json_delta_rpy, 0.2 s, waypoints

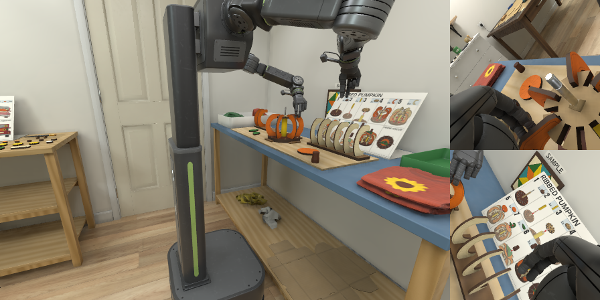R 487 -213 1062, 0 0 -100, 86 52 0, 44, tips 13 11 104, 20 68 105, 5 68 106, -9 34 55, -18 33 50. L 534 107 945, 1 -8 -100, 44 90 -7, 18, tips 13 -24 104, 20 -54 106, 6 -55 105, -8 -34 51, -18 -33 47. Base. Camera -237 -845 1088, 33 90 -28, 94 -35 -1

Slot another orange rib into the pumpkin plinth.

{"right": {"position": {"x": -0.2, "y": -0.2, "z": -0.1}, "rotation": {"roll": 0.7, "pitch": 0.4, "yaw": 0.0}, "grip": 0.56, "thumb": {"thumb_x": -0.1, "thumb_y": 0.1, "thumb_z": 0.0}, "index": {"index_x": -0.1, "index_y": -0.5, "index_z": 0.7}, "middle": {"middle_x": 0.9, "middle_y": 0.0, "middle_z": -0.1}, "ring": {"ring_x": 0.0, "ring_y": 0.8, "ring_z": -0.7}, "little": {"little_x": 0.2, "little_y": -0.1, "little_z": 0.0}}, "left": {"position": {"x": 0.2, "y": 25.4, "z": 51.0}, "rotation": {"roll": 0.5, "pitch": 1.4, "yaw": 12.9}, "grip": 0.24, "thumb": {"thumb_x": 0.1, "thumb_y": 1.1, "thumb_z": 0.1}, "index": {"index_x": -1.0, "index_y": -1.0, "index_z": 0.0}, "middle": {"middle_x": 0.0, "middle_y": -0.5, "middle_z": 0.1}, "ring": {"ring_x": 0.0, "ring_y": 0.1, "ring_z": 3.3}, "little": {"little_x": 1.0, "little_y": 1.0, "little_z": 2.0}}, "base": {"forward": 0.0, "left": -0.6, "turn_left": 0.0}}
